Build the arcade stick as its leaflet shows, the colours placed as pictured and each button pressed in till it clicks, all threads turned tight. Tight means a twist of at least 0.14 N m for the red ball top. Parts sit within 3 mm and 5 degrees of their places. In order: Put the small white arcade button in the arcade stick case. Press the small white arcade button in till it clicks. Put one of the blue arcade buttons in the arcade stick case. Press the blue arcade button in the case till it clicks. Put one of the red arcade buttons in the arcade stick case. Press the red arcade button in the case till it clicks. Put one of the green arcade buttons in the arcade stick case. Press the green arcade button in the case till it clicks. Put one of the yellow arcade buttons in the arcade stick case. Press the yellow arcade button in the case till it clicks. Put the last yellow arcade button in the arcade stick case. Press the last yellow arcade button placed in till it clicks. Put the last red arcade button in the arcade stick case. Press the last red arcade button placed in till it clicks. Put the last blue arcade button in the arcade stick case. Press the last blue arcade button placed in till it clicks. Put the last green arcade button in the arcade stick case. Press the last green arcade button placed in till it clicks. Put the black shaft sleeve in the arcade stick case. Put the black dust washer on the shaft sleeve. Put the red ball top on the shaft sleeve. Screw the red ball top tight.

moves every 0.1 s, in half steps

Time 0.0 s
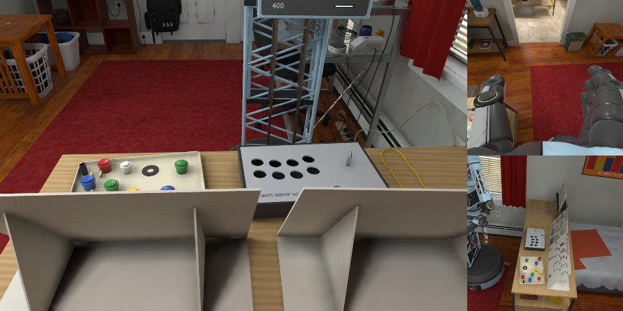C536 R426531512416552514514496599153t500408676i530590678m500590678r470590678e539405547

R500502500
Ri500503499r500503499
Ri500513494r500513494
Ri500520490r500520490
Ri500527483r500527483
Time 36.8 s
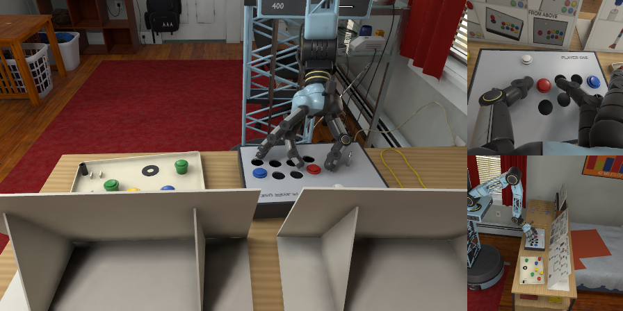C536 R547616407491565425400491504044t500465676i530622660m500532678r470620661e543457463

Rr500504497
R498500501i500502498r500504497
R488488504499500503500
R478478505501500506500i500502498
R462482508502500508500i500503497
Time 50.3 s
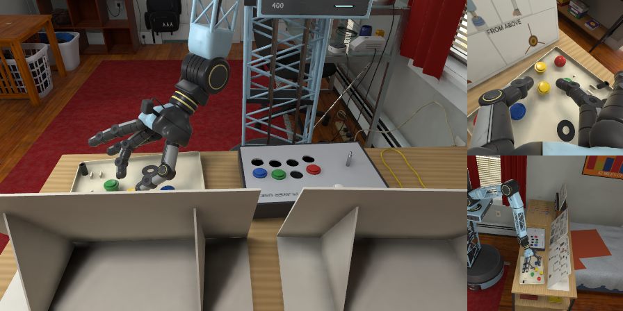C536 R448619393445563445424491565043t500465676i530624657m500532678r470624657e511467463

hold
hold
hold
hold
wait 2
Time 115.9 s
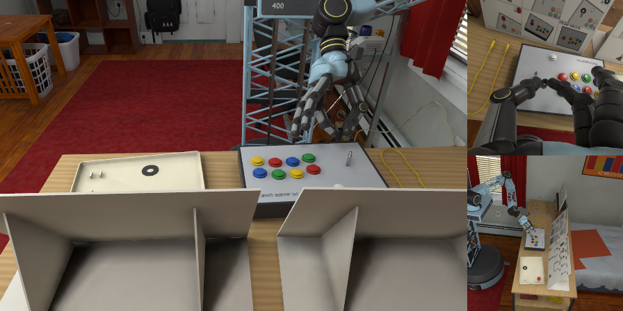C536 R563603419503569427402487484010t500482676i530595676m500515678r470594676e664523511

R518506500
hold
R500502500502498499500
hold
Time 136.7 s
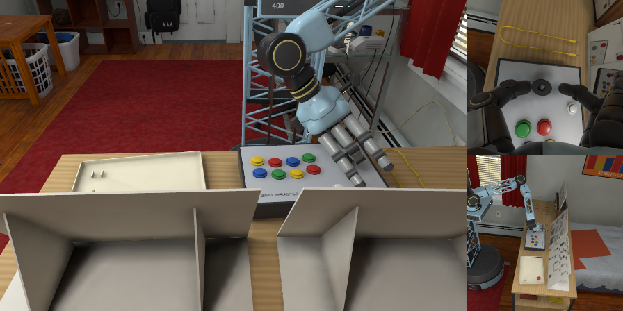C536 R568612409564576487503481402048t500463658i530624657m500534660r470622659e615504460

R499500503503512492500
R500502500502506495500
R500504500503506496500
R500502500503506496500
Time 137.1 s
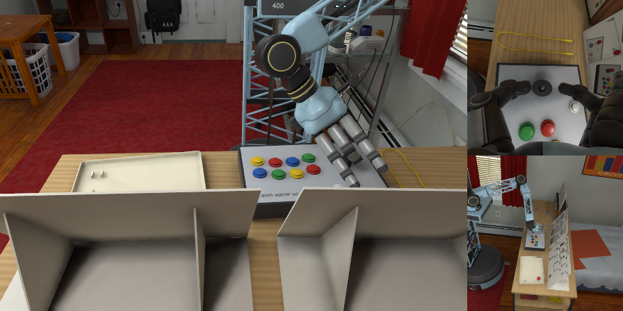C536 R568612409566574485497483401048t500463658i530624657m500534660r470622659e613503460

R500502500501506497500e501494502
R500502500501508497500e501496502
R498502501503506496500
R498500501501504497500
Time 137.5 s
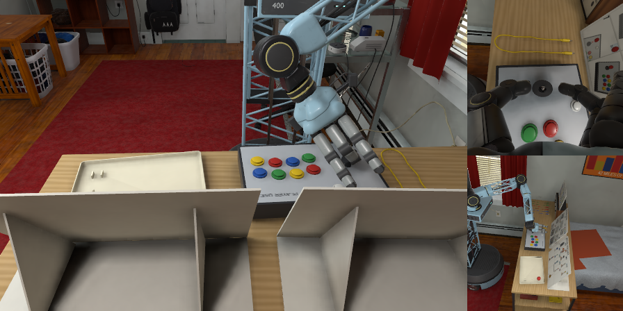C536 R568612409567573483492485402048t500463658i530624657m500534660r470622659e613503459

hold
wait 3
R500502500
hold
hold
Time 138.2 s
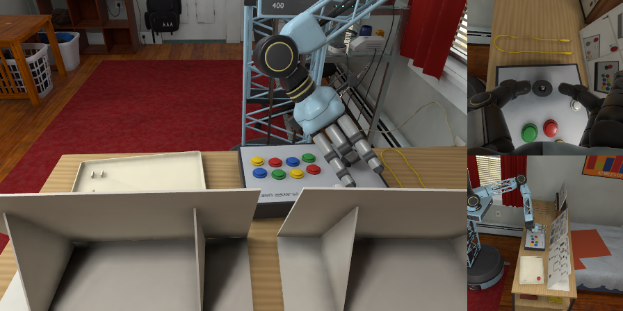C536 R568612409567572483491484402048t500463658i530624657m500534660r470622659e612503459

R502514499
R503526501
R503530501
R500524500e501514497
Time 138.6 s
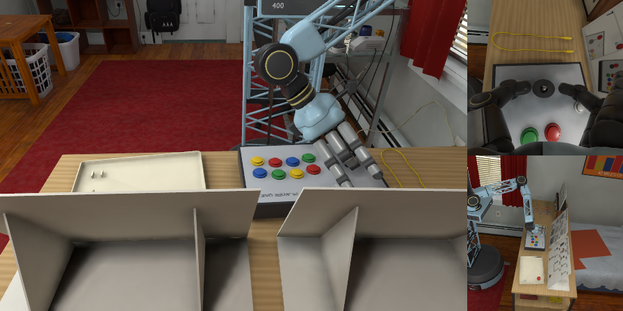C536 R569616409567572483492484402048t500463658i530624657m500534660r470622659e612505458

R498514501
hold
R500502500
R500502500
Rt500501500m500498500r500503497
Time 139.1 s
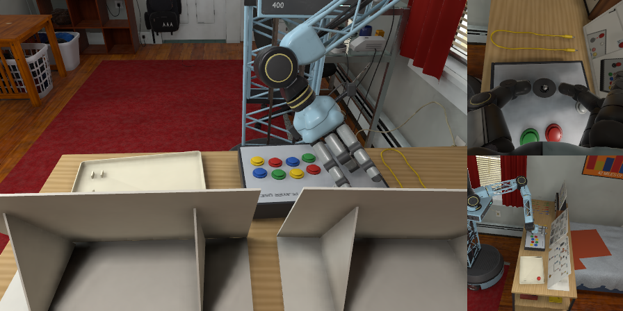C536 R568617409567572483491484402048t500463658i530624657m500534660r470622659e612506458

Rt500505500m500495500
Rt500508500
R500502500500502500500t500509500m500495500
Rt500506499m500495500
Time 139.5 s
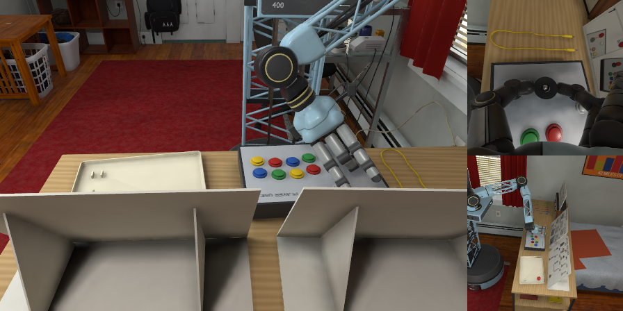C536 R568617409567572482491484402035t500470658i530624657m500529660r470621660e612506458

R500502500500502500500t500499499m500495500
Rt500500499i500499501m500498499r500503498
R498502501500502500500t500501499i500493505m500498499r500499500
Rt500500501i500501499m500499500r500503497
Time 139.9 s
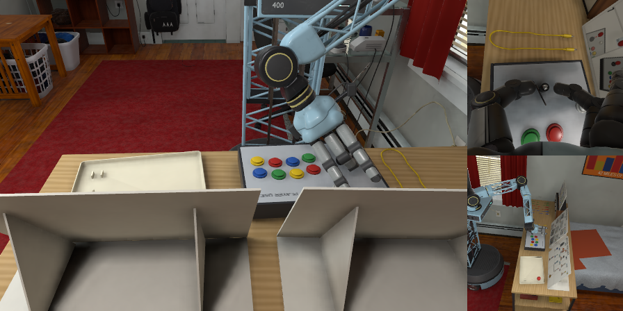C536 R568617409566572481489484402031t500471657i530620660m500525659r470621660e613506458

R500498500502498504500t500499501m500501501
R500494500503494510500t500501500i500502499m500498500r500501500
R500494500504494521500t500502500i500501499m500500501r500501499
R502496499505496529500i500499500m500498500r500499500e561494541
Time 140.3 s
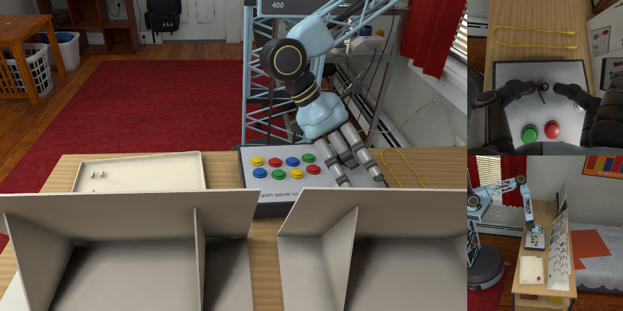C536 R568616409559579485494486401030t500472658i530623658m500524660r470623658e616505461

R502498499508496534500t500503499i500497503m500497499r500495504
R503498501509496536500t500501500i500503497m500501500r500502499
R502498499507496537500m500501500e572510554
R503500501507496537500
